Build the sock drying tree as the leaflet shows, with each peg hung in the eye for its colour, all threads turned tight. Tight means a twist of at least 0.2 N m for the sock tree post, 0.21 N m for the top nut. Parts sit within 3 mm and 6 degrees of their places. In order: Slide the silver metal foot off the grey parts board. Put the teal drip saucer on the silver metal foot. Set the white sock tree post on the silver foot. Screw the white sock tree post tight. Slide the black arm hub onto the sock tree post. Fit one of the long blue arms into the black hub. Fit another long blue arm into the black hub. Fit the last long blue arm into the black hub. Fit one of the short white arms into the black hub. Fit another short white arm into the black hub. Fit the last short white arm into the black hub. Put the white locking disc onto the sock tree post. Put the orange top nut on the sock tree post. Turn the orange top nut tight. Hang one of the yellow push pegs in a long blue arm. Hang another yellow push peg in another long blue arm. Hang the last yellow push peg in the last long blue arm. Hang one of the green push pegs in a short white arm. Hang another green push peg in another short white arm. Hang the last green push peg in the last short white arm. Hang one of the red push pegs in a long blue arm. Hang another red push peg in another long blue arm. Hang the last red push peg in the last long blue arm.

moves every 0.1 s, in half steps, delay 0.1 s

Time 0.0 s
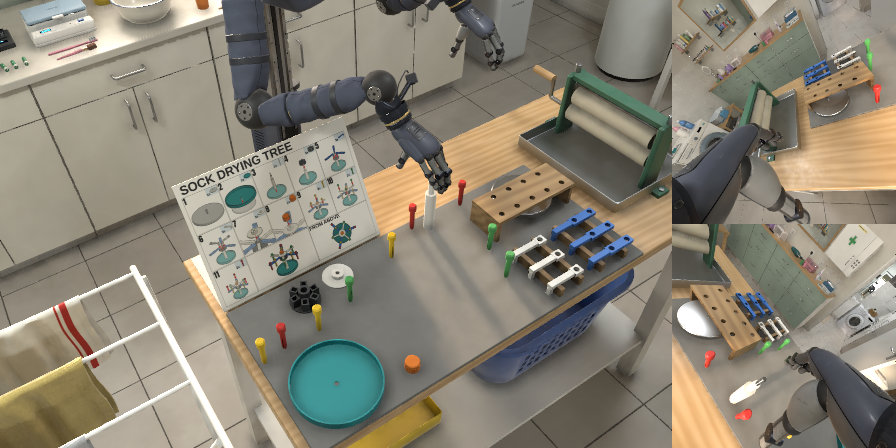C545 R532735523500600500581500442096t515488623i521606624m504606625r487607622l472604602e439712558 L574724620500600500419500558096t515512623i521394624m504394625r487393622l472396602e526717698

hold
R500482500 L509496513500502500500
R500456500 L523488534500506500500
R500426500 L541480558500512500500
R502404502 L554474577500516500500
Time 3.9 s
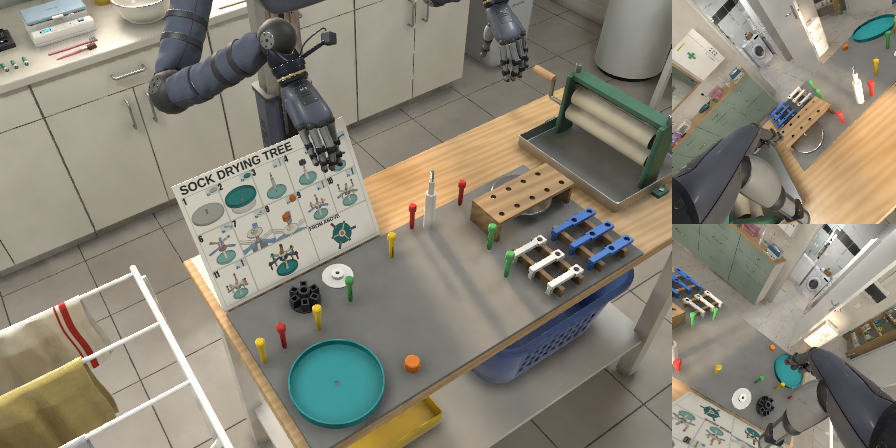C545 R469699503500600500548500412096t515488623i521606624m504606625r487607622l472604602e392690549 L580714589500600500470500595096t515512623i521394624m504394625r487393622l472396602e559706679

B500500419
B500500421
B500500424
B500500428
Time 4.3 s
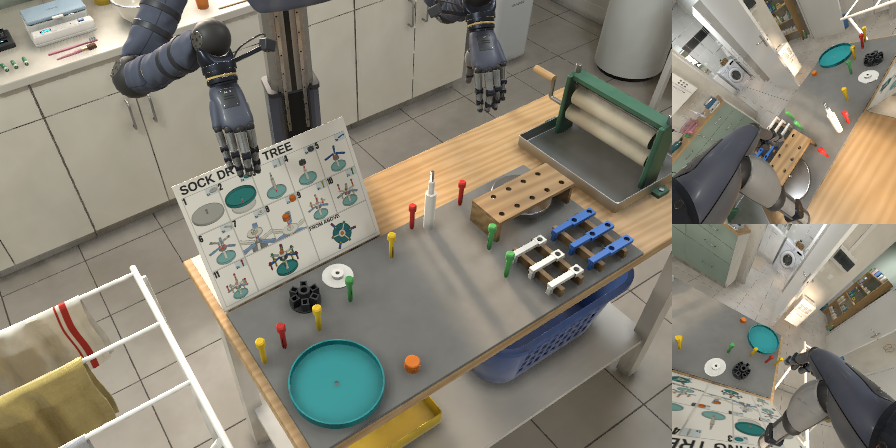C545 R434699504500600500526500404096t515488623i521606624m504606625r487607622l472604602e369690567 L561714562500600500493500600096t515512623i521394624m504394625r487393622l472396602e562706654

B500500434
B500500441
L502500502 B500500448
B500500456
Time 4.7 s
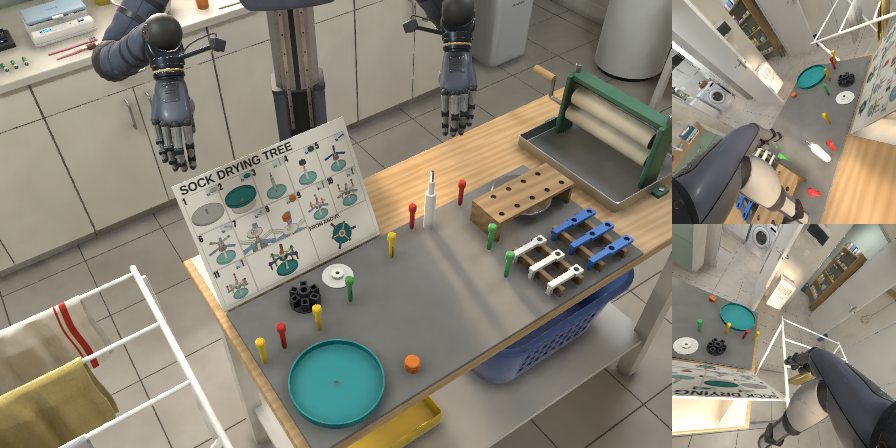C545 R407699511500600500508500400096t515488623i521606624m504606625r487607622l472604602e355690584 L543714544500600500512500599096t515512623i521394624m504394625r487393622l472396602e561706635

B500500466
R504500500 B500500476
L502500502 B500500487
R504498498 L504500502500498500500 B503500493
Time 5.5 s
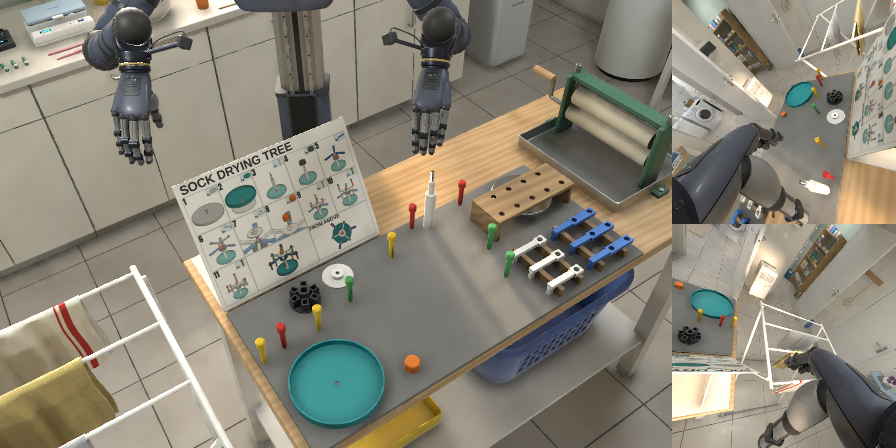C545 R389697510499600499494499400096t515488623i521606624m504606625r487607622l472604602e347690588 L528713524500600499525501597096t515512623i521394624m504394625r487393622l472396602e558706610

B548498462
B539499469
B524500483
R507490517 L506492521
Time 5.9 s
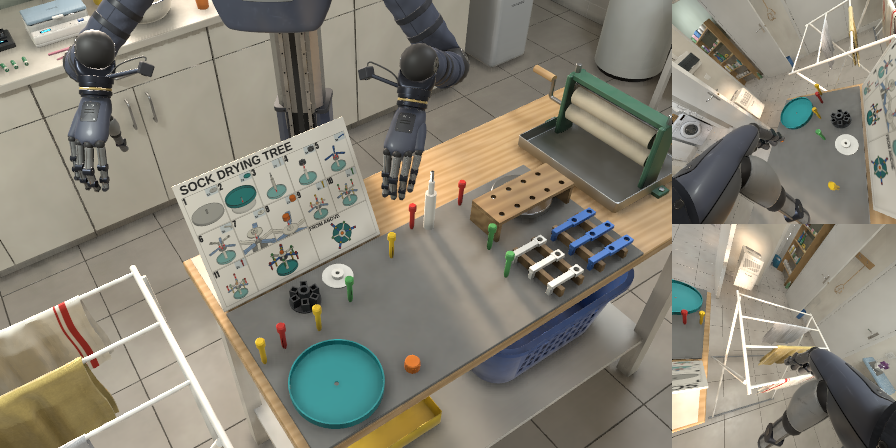C545 R374700495500600501485501401096t515488623i521606624m504606625r487607622l472604602e341690582 L514715497501600501533499594096t515512623i521394624m504394625r487393622l472396602e553706584

hold
hold
hold
hold
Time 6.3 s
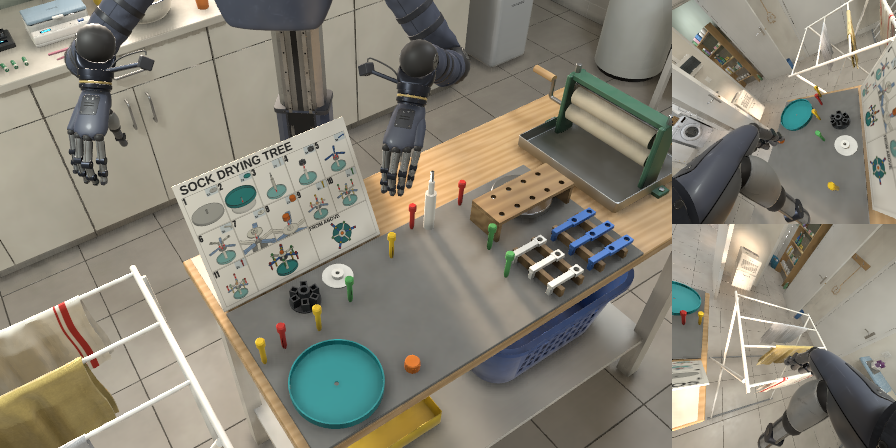C545 R375698500500600500485499401096t515488623i521606624m504606625r487607622l472604602e341690582 L515713502500600499533501594096t515512623i521394624m504394625r487393622l472396602e553706584

hold
hold
hold
L503498508
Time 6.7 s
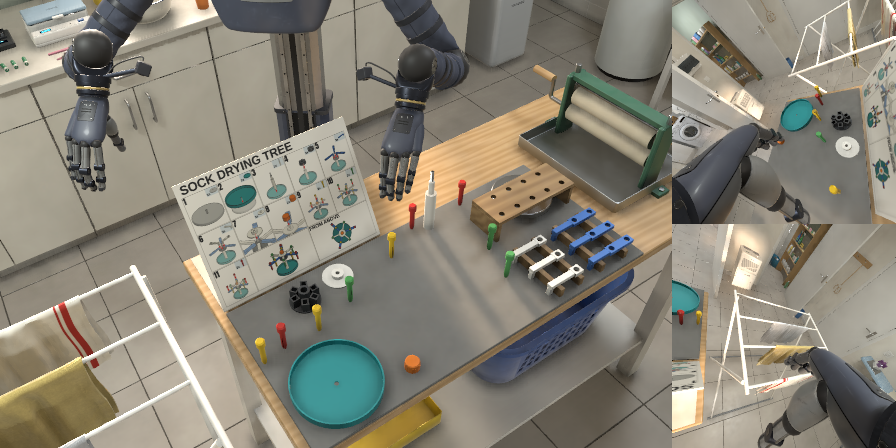C545 R375699497500600500485500401096t515488623i521606624m504606625r487607622l472604602e341690581 L515714499500600500533500594096t515512623i521394624m504394625r487393622l472396602e553706584

hold
R498506498 L498504498
R499518494e500516500 L498516496e500516500
R498532498e500532498 L498532498e500534498
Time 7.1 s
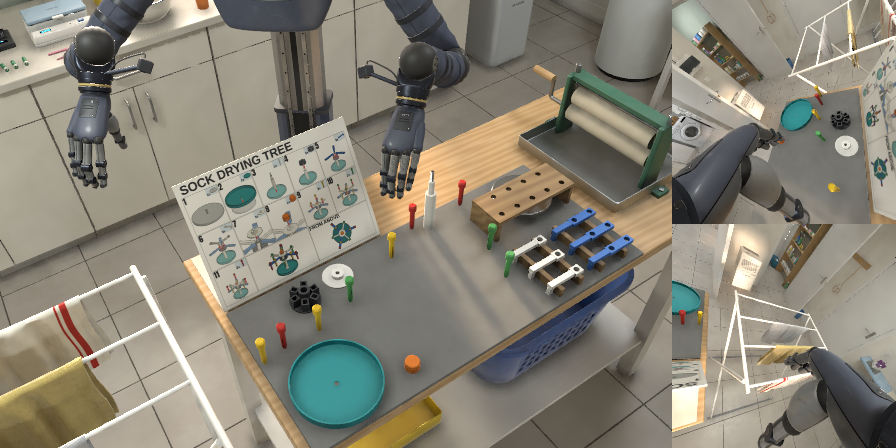C545 R375700498500600500485500401096t515488623i521606624m504606625r487607622l472604602e341691582 L515715500500600500533500594096t515512623i521394624m504394625r487393622l472396602e553707584

R500546502e500544500 L500544502e500544500
R502552502e500546504 L502552502e500544504
R502550502e502546504 L502552502e499544506
R500544500e500544502 L500544500e498542502
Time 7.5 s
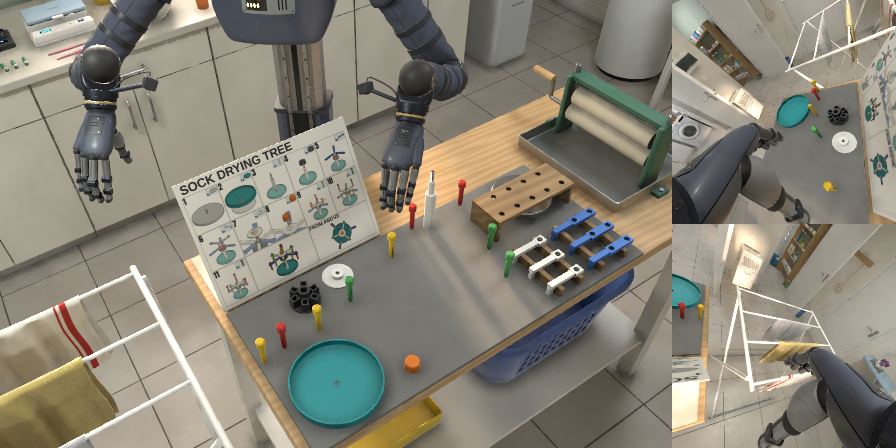C545 R375711498500600500485500401096t515488623i521606624m504606625r487607622l472604602e341701582 L515726500500600500533500594096t515512623i521394624m504394625r487393622l472396602e553716585

R498540498e500540498 L498538498e500540498
R498532500e498538496 L498530498e501540494
R500516502e499526494 L500516500e503528492
hold
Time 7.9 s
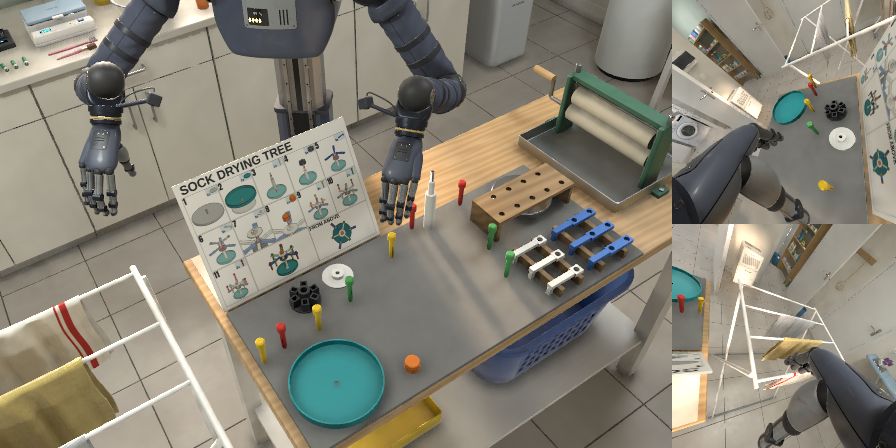C545 R375717498500600500485500401096t515488623i521606624m504606625r487607622l472604602e341708582 L515732500500600500533500594096t515512623i521394624m504394625r487393622l472396602e553724584

hold
hold
R500502500
L500502500t500499500i500501500m500502500r500502500l500501501
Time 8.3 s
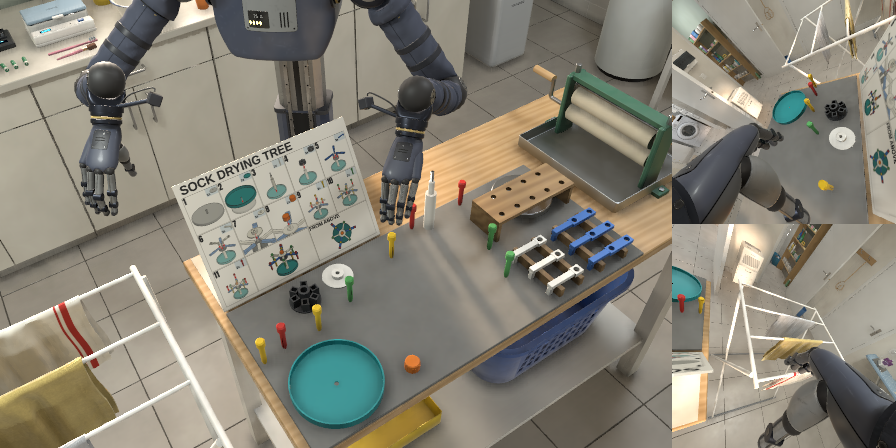C545 R375717498500600500485500401096t515488623i521606624m504606625r487607622l472604602e341708581 L515732500500600500533500594096t515512623i521394624m504394625r487393622l472396602e553724584

L519506508506494499500t500490501i500510501m500510500r500510500l500507504
L549512518512486497500t500489501i500513501m500512500r500512500l500508504
L578518529518478496500t500490501i500512501m500512500r500512500l501508504
L599522537525472494500t500494500i500505500m500505500r500505500l500503501
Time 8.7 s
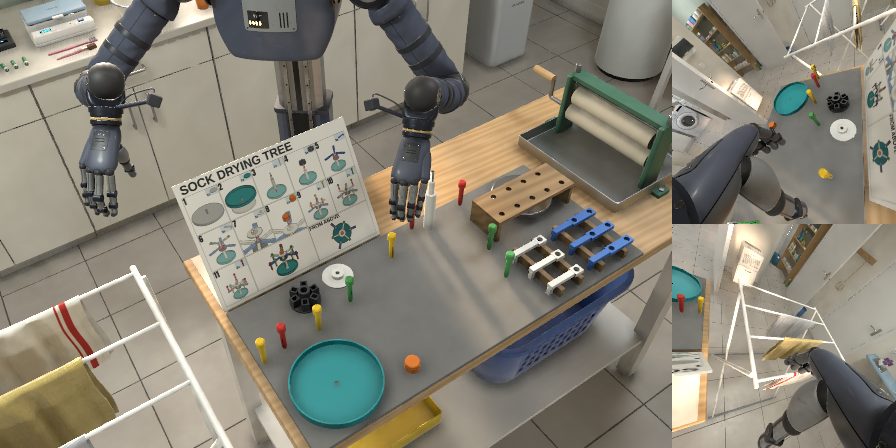C545 R375717498500600500485500401096t515488623i521606624m504606625r487607622l472604602e341708581 L524735503502600508524492597080t515501624i521407625m504406625r488405622l472404606e556723587

L609524539529470494500t500498500i500501500m500501500r500504500l500502501
L613524540531470495500t500489501i500505500m500502500l500503501
L613524538530470497500t500498500i500501500m500501500
L613526538530468499500t500489500i500505500m500503500e521484516
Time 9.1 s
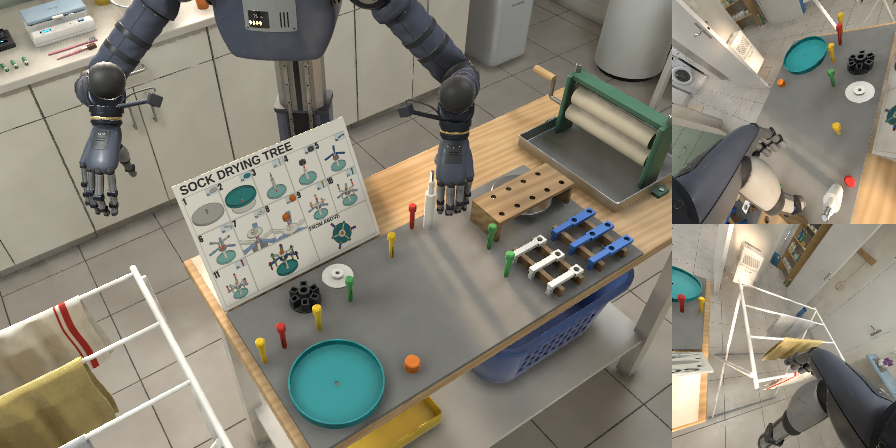C545 R375717498500600500485500401096t515488623i521606624m504606625r487607622l472604602e341708581 L548740513500595530502470595069t515494625i521411626m504408625r488409622l472407608e562718593

L613526540530468501500t500503499i500498500m500501500e521480512
L613526542530470503500l500501501e541460516
L615526542528470504500e545454512
L617526540528468504500
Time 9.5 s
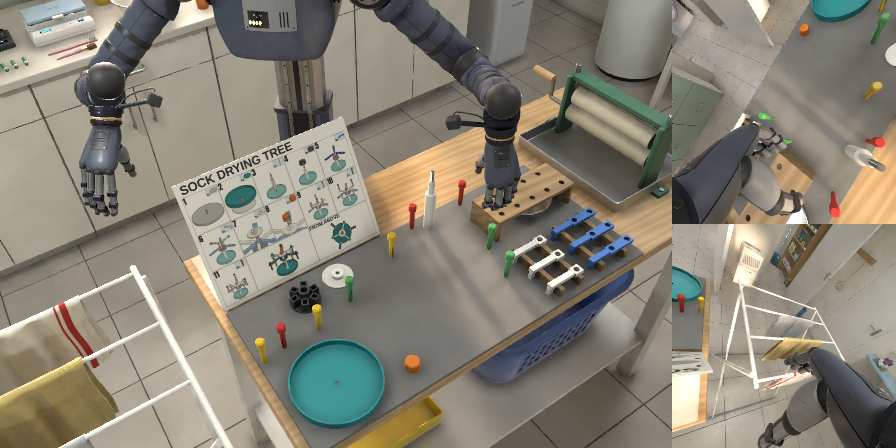C545 R375717498500600500485500401096t515488623i521606624m504606625r487607622l472604602e341709581 L572745522489587549482450585071t515496624i521410626m504409625r488409622l472408608e570711596

L615526540528468506500l500499500
L613526542527470508500
L611528540525472510500
L605528537523474510500
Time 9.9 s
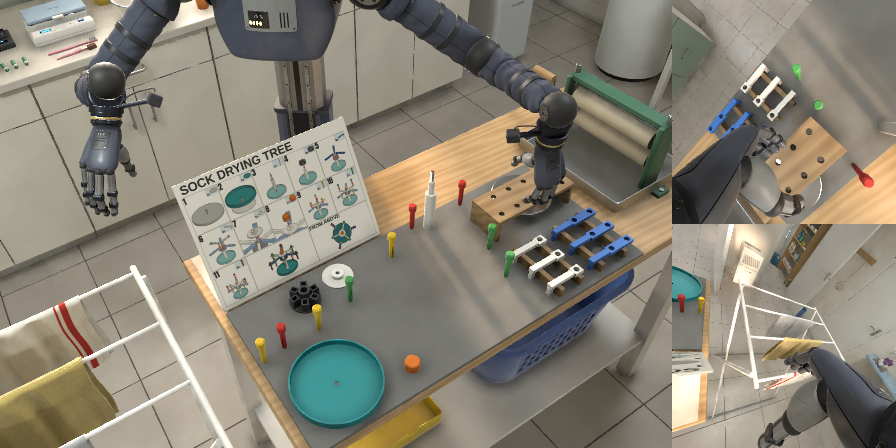C545 R375717498500600500485500401096t515488623i521606624m504606625r487607622l472604602e341709581 L596750531470574560468432567072t515496624i521410626m504409625r488409622l472408608e575704592

L576534529517480508500
L543540516510488503500
L516532505
L502514502
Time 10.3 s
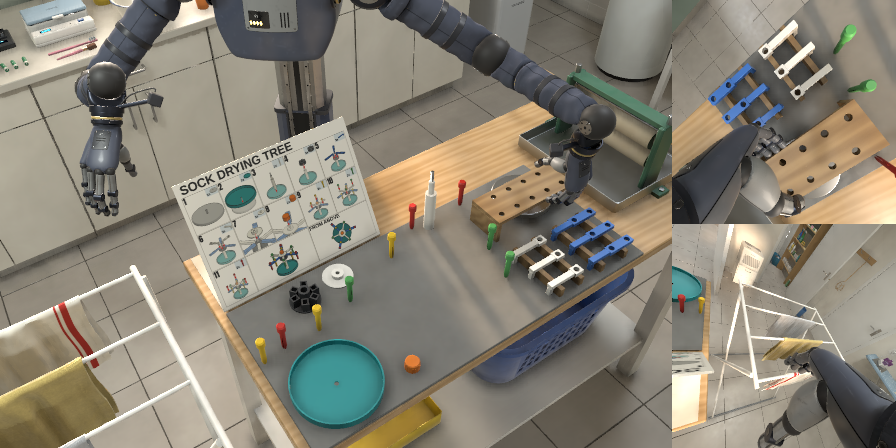C545 R375717498500600500485500401096t515488623i521606624m504606625r487607622l472604602e341709581 L607757536460567563465425556072t515496624i521410626m504409625r488409622l472408608e576701585

hold
L500500500
hold
hold
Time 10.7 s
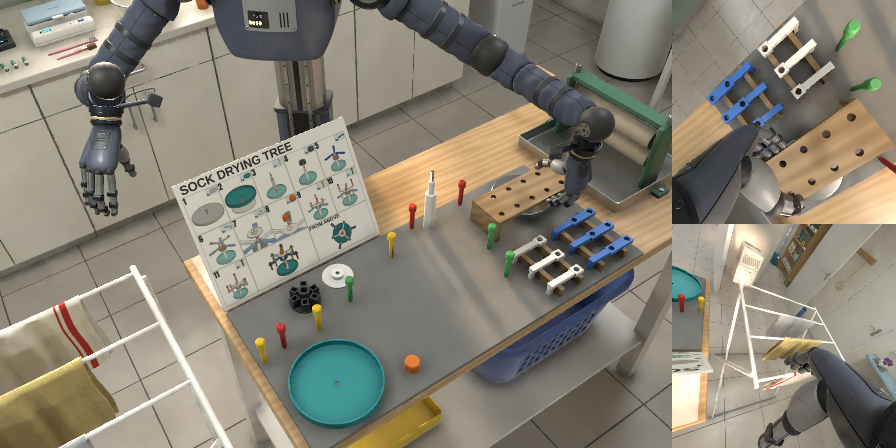C545 R375717498500600500485500401096t515488623i521606624m504606625r487607622l472604602e341709581 L607758536461567563465426557072t515496624i521410626m504409625r488409622l472408608e576701586

L500512500
L498526502
L498540502
L500546502
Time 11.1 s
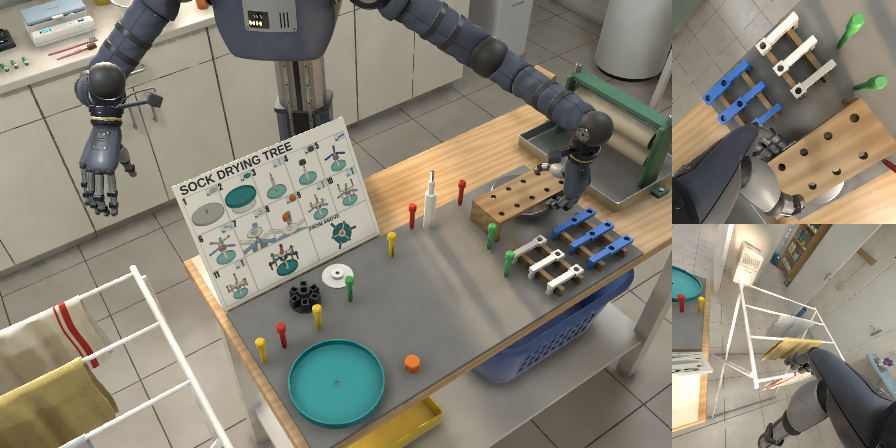C545 R375717498500600500485500401096t515488623i521606624m504606625r487607622l472604602e341709581 L607763536461567563465426557072t515496624i521410626m504409625r488409622l472408608e575703585

L500544502502500500500
L500536502502500502500
L495524508506500504500
L488512517511500507500
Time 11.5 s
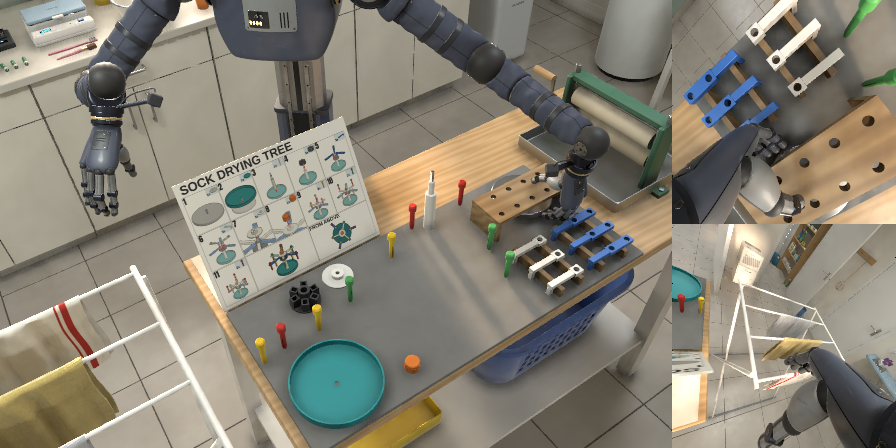C545 R375717498500600500485500401096t515488623i521606624m504606625r487607622l472604602e341709581 L607771537459565565466424555072t515496624i521410626m504409625r488409622l472408608e573704581

L482504527519500512500
L477502538527500516500i500501500
L472506546529500519500i500504500m500505501
L472508548527500516500i500506500m500507501
